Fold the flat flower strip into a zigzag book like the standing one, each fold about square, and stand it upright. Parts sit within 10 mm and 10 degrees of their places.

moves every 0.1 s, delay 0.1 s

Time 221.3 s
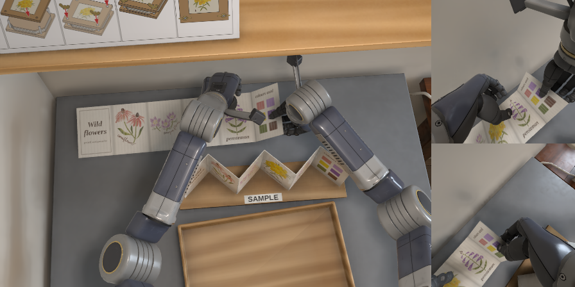C569 R537789378440579511578554531000t516541624i521552626m505551624r488550621l473549609e597758309 L511776382521597509488512401032t515477625i521430626m504430625r488430622l472427609e460753286

R506486494518497501500 L498485504498498492500
R508486495517497500500e519511487 L498485503499499492500
R509486496517497500500 L498485503499499492500
R510486497517496500500 L498486503498498493500
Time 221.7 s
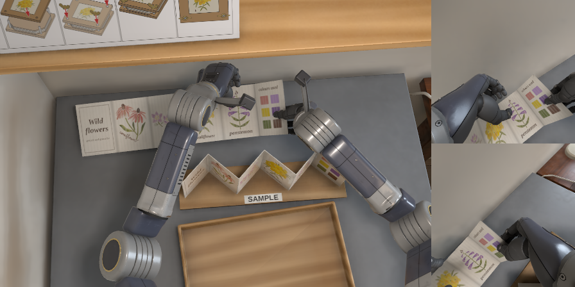C569 R539783376439573529576544548000t516542624i521552626m505551624r488550621l473549609e605765303 L511769384533594507491510401032t515477625i521430626m504430625r488430622l472427609e460750287

R512486498517496500500 L499486503498498493500
R514486499517496500500 L498486503499498492500
R515486500517496499500e518511480 L498486503499499492500
R516487501517495499500e518511479 L497487503498499493500
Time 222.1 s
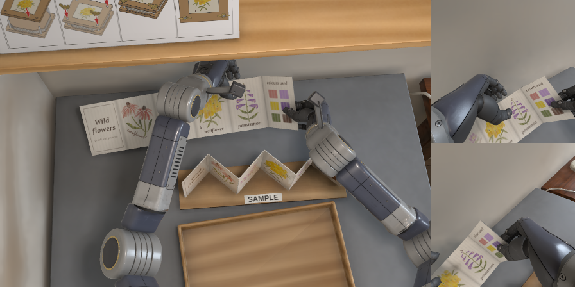C569 R544777376436564543572530562000t516542624i521552626m505551624r488550621l473549609e613771295 L510763386544590506495509400032t515477625i521430626m504430625r488430622l472427609e461748288

R516487501517495500500e516512476 L498486503498498493500
R517488502517495500500 L497486503499498492500
R518488503517495500500 L495487502499499492500
R520489503517495500500 L491489502498499492500
